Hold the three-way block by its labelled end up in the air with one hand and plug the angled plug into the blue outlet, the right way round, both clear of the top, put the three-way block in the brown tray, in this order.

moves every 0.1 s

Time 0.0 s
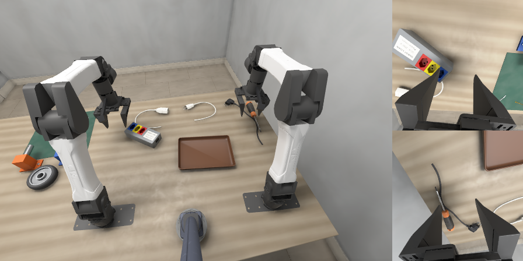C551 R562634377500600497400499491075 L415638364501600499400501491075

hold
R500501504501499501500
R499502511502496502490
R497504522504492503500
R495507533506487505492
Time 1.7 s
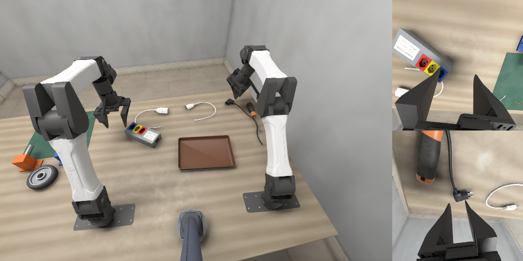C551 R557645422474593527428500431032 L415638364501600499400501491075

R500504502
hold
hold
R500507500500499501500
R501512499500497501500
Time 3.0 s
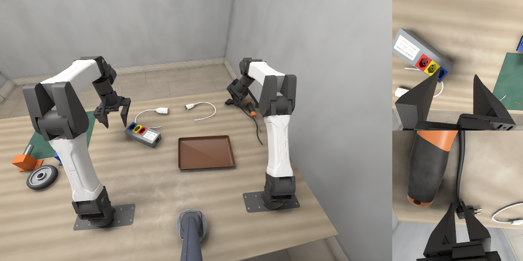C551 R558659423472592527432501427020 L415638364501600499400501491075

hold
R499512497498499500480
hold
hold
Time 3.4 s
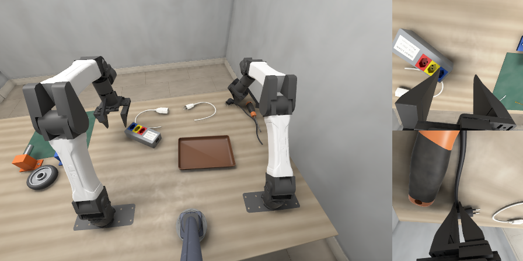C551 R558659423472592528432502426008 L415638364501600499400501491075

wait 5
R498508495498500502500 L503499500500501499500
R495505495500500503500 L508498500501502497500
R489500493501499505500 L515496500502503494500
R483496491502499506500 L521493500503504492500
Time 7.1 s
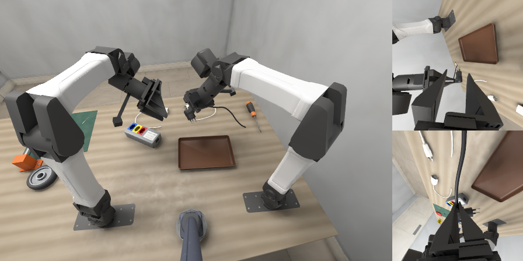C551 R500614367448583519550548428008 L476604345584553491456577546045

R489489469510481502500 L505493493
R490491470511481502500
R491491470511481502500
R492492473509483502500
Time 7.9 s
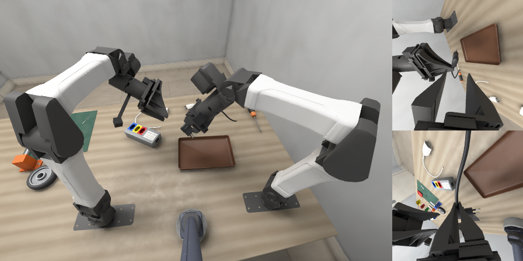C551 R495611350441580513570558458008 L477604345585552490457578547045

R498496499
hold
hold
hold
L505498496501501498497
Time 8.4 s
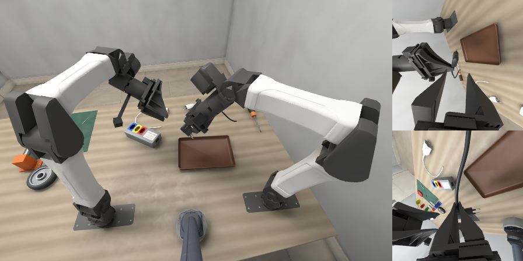C551 R495611350441580513570558458008 L477604345585552490458578547045

L511501494501501497492
L520505493501502495500
L525508492501502494497
L527510493501502495500
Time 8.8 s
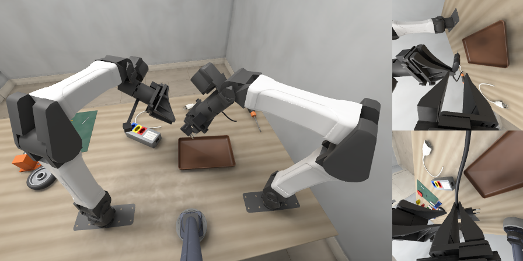C551 R495611350441580513570558458008 L485607343587548489462579549034

L524511493501501497500
L521511495
L519513496499500500500
L514510498
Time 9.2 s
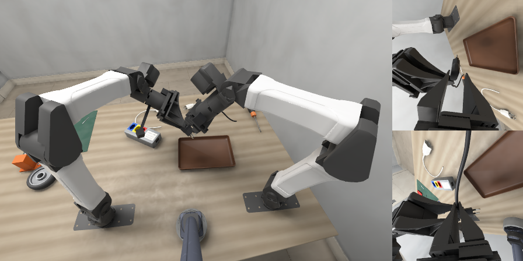C551 R495611350441580513570558458008 L492612342588547489464579549034

L509506499
L505506500
hold
hold
hold
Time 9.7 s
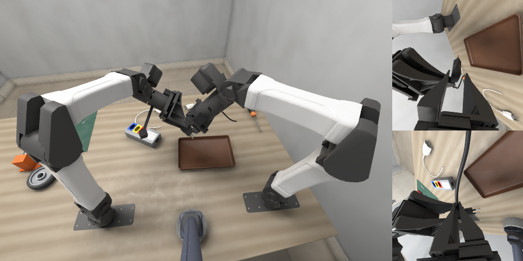C551 R495611350441580513570558458008 L494612342588546489465579550034

L502502497500499499500
L503498495502498497500
L502496495502498497500
L502495496502498497500
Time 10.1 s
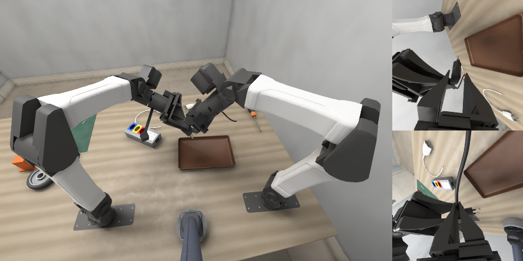C551 R495611350441580513570558458008 L495612341589544491465580550034

L502495498502499498500
hold
L500497498
L500497498501500499466
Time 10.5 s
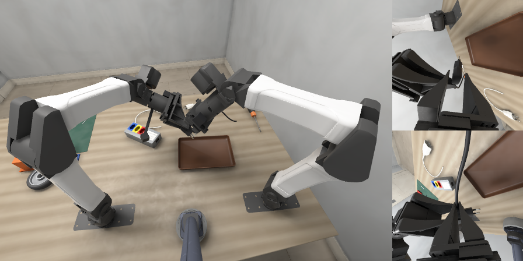C551 R495611350441580513570558458008 L495612341590543493466579550033

hold
hold
hold
hold
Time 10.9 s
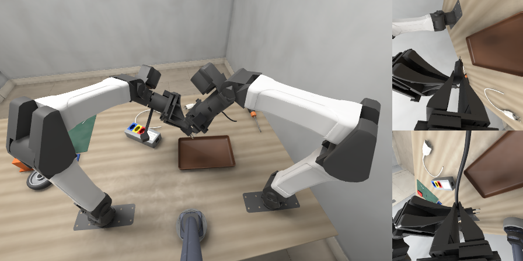C551 R495611350441580513570558458008 L496612341590543492466580550016

hold
R499496500502499502510
R499496500502499502507
R499496500501499501509
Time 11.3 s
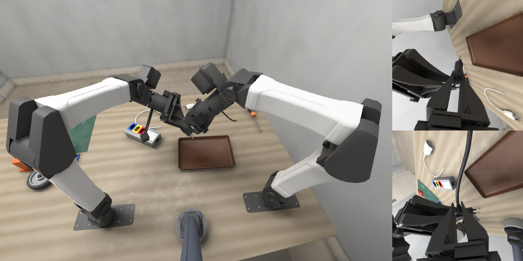C551 R495611350440579513569559459015 L496612341590543492466580550016

hold
R499497499
R503492498
R508485498
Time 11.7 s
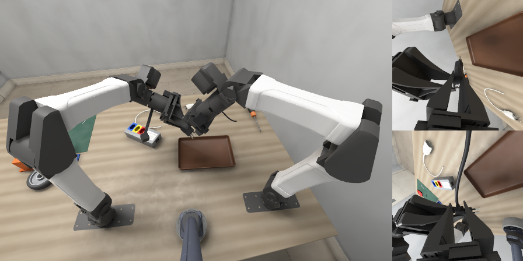C551 R496611350441580513570558459027 L496612341590543492466580550016

R512477497 L496497503502498501500
R515472498500501502503 L491495509503496503500
R510476501498504502500 L482490518505492506500
R500484505496508502505 L472483528508488507500
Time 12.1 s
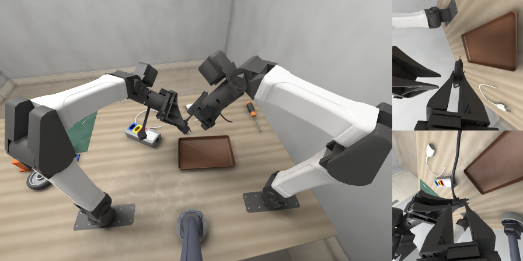C551 R500603350441579514568558455034 L490611345587549500457576549016

R489493509493512502500 L464479531510486509500
R482501514491515502504 L459477529510486510500
R476507515489516502500 L456476526510486511500
R474509514489516502505 L454476522509486512500
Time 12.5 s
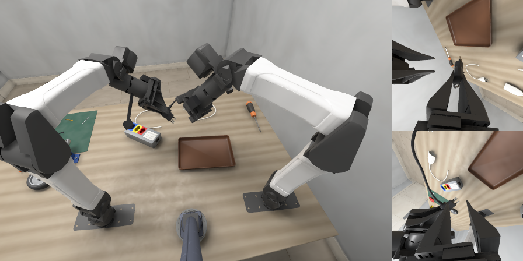C551 R493604355441580515555553435043 L474605356577561521437563546016

R473509513490517502500 L452476517508487513500
R472509513491517502504 L451476513507487513500
R470510512491517503500 L448475509506487513500
R469513511491517503504 L446475505506487514500
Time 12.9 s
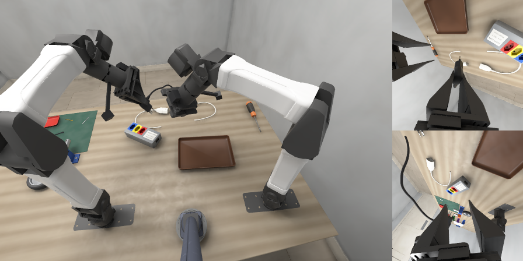C551 R484607359443580517539545420048 L457599361561571535421549537016

R468516510490517503500 L447476500505487514500
R467518509490517503505 L450478496504488514500
R467519507491517503500 L459481494503491512500
R467520506491517503504 L470485494503493509500
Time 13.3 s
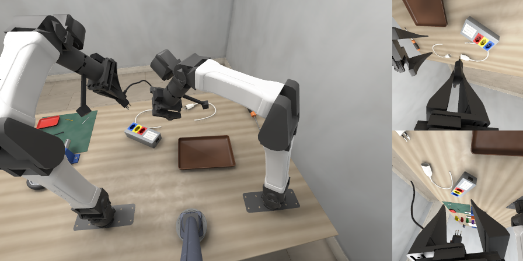C551 R473614362444581520517535408057 L438593360541579546409532525016

R466522506491517503500 L482490495
R466523504491517504505
R468525503491517504500 L497494499502500501500
R469526502491517504504 L498494500
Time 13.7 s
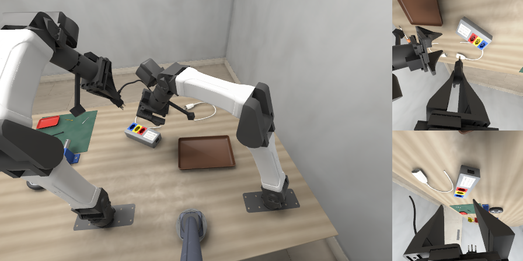C551 R459624363445581522491521403069 L433591359536581547407529522016

R469528502491517504500
R468529500491517504506
R468530499492517504500
R469529498492516504500
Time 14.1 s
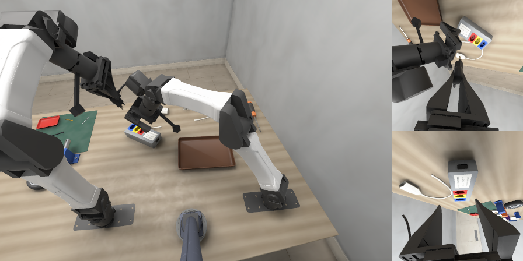C551 R448634363446580525468508406075 L433591359536580547407529522016

R475524498493513503500
R482518499495510502500
R490512500
R495508500499502500500
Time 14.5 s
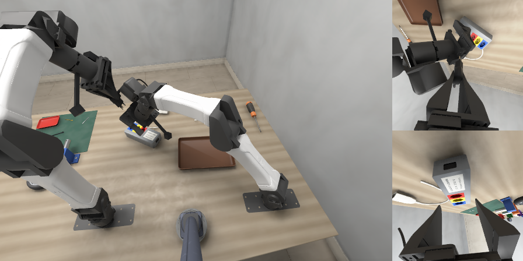C551 R442639363447580526457501410075 L433591359536580547407529522016

hold
R497505500500501500500
hold
R498505500
R500506500499500500500
R501506500499499501500
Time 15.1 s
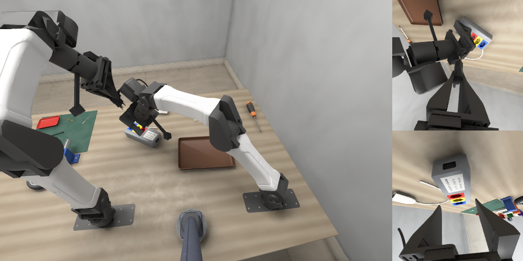C551 R442639363446580527457501410075 L433591359536580547407529522016

R501510498499498501500
R502510498499498501500
R501504500
R499496502
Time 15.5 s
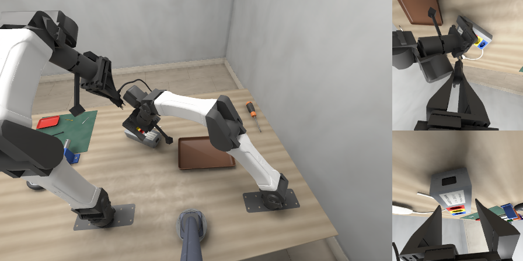C551 R443647362447582523459499409075 L433591359536580547407529522016

R499491503501500503500
hold
R499489502
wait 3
R499489502501499503500
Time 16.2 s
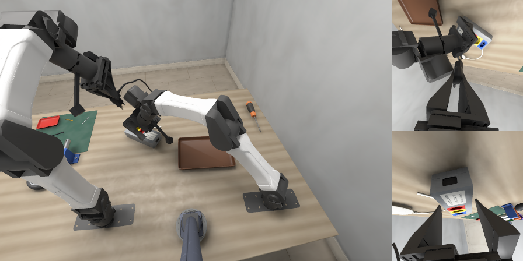C551 R443647362447581523458499409075 L433591359536580547407528522016

R499489503
R500490503501499504500
R499495503
R499503503
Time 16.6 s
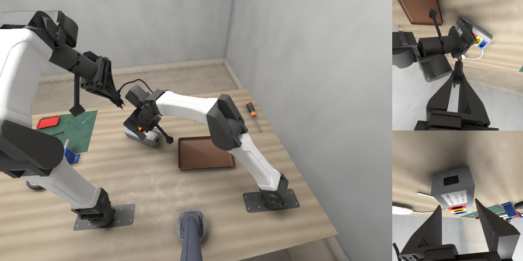C551 R443648363445580523459498409075 L433591359536580547407528522016

R500513502
R501523500500500500500
R502523499
R500517502
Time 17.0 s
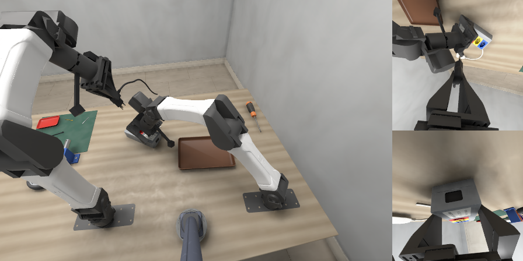C551 R443654363445580523459498409075 L433591359536580547407528522016

R500514502
hold
hold
R503509500
R503509500499500498460
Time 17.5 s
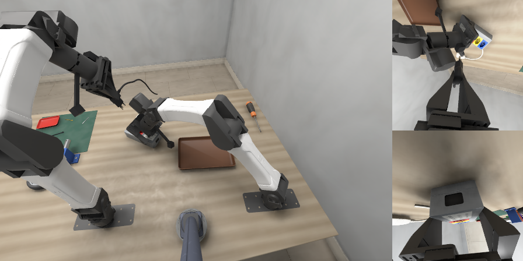C551 R442656363444579524459498409075 L433591359536580547407528522016

R503509500499500498460
R503508500499500498460
R503508500499500498490
R503508501499500498490
R503508500499500498490
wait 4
R503503500 L500498500
R502497500 L502499500
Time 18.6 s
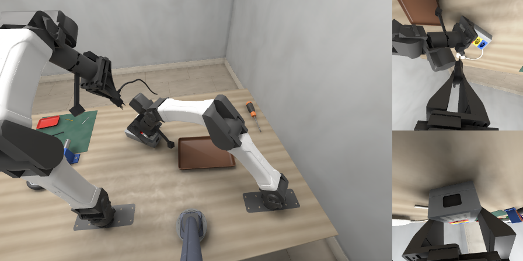C551 R442656363444579524459498409068 L434591359536580547407528523016

R502487500 L505501501
R500476503500500500500 L509503501502499500500
R501467505 L512503500
R506464506 L513502500
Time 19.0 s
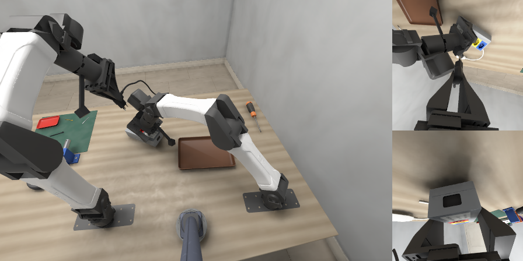C551 R445651362448582522459498409068 L436593359536580548407528522016

R518464507 L513502500
R527461508 L513503500502499499500
R534459507504499505500 L513503500
R533459506505498504500 L513503500503499499500
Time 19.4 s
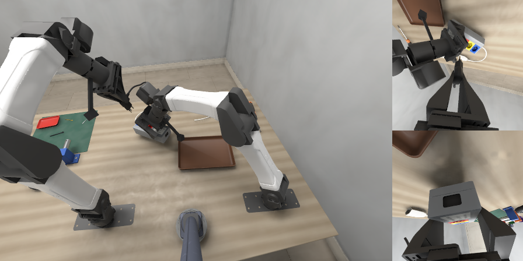C551 R457645363450584521458498409068 L441595359536580548407529521016

R530459502507495501500 L513503500
R528460498508493497500 L513503499
R529460497508492493500 L513503499503499499500
R530459495508491490500 L513503499
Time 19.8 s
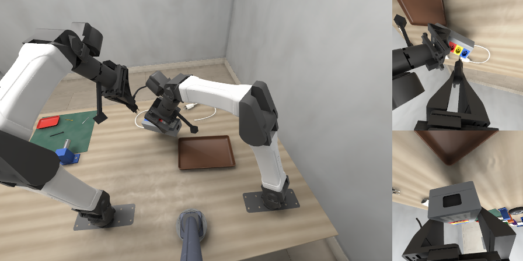C551 R470634362455587522466507406068 L446597359536579549407529521016

R529457496509490490500 L512504500502499498500
R525455496510490492500 L513505502
R518458497509492496500 L511508504
R511465498507495499500 L510509506
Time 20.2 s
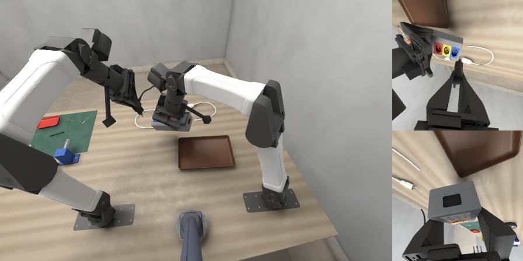C551 R482625360468592523480517404068 L451601359537579550407530521016

R504474500 L507507507
R499481501504498503500 L505504506
L503503505
L502503503501500500500
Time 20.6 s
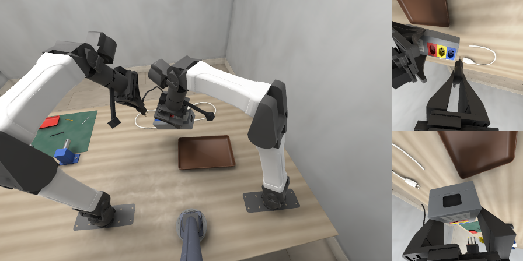C551 R484622359470592523482519403068 L453602361537578551407530521016

hold
hold
hold
L506505505
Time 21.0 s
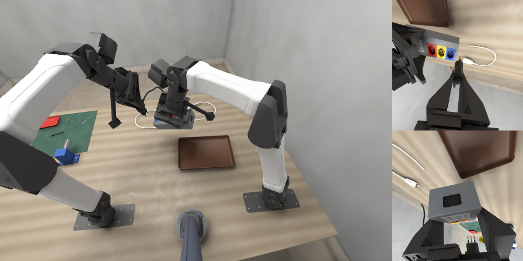C551 R484622359470592523482519403068 L453603361537578551407530521016

L511509509500500500500
L517510511501501500500
L519509512502501499500
L518509511503501499500
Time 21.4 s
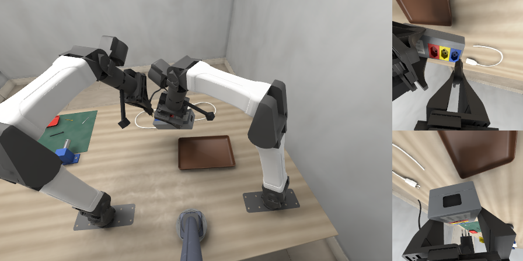C551 R484622359470592523482519403068 L459606364538577551408530523016

L515510509
L511511506
L507509503
L504506502
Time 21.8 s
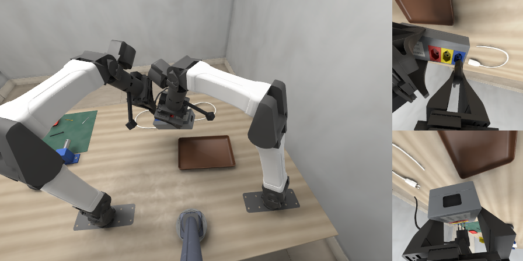C551 R484622359470592523482519403068 L462609365538576552408530524016

L502504502
hold
hold
hold
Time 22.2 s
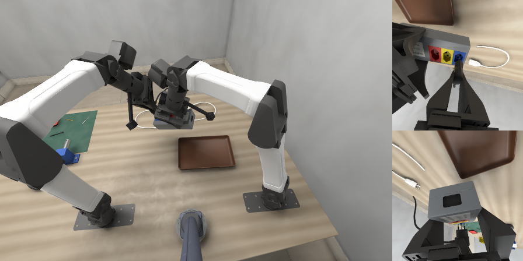C551 R484622359470592523482519403068 L463609365539576552408530524016

L499498501502499499500
R496485503 L498494499503499498500
L499492498504499497500
L500491499504499497500
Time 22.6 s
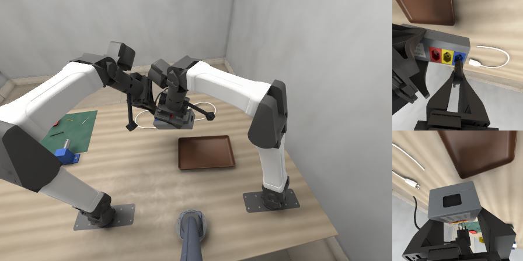C551 R484622359470592523482519403068 L462609365539575553408531524016

L501492500
L503493500
L502494501503500499500
L501495501
hold
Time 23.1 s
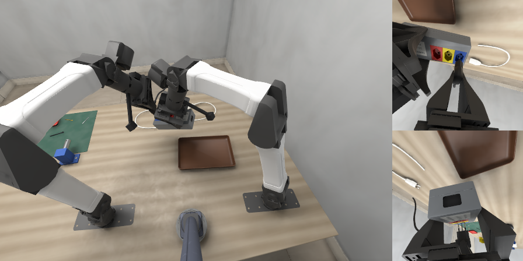C551 R484622359470592523482519403068 L462608364539574554408531524016

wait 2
L502495501
hold
L503497501
L503500502
L504502502
